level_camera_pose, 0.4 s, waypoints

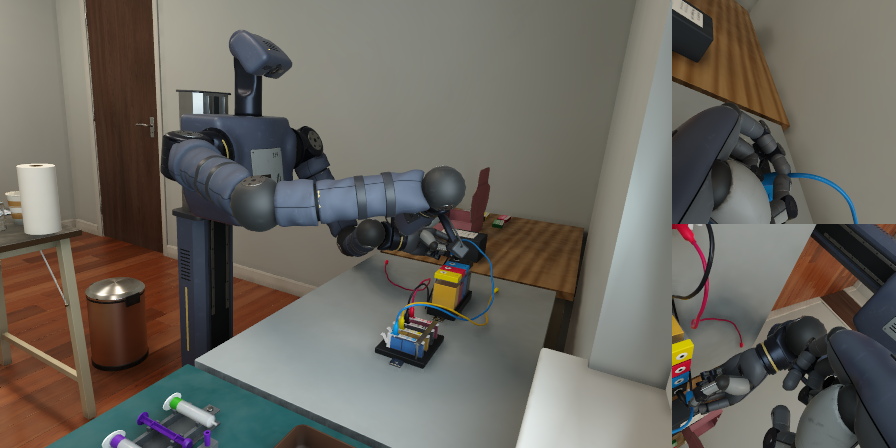R 208 230 920, 52 23 83, -78 51 35, 6, tips 18 32 107, 18 63 108, 6 44 75, -10 40 66, -21 39 59. L 321 320 1051, 86 19 -48, -48 -3 -88, 0, tips 16 -39 106, 19 -52 108, 6 -45 61, -10 -43 54, -22 -43 50. Base. Camera 469, 1 25 97, 100 -6 0
R552557480552523583422551535006t500500500i500500500m500500500r500500500l500500500 L580580513586519452452497412000t500500500i500500500m500500500r500500500l500500500 B500500500

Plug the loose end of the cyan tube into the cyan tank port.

R552557479551523583421551535007 L581582513587518454454494411000t502496498i501506497m500502507r500501505l502502505
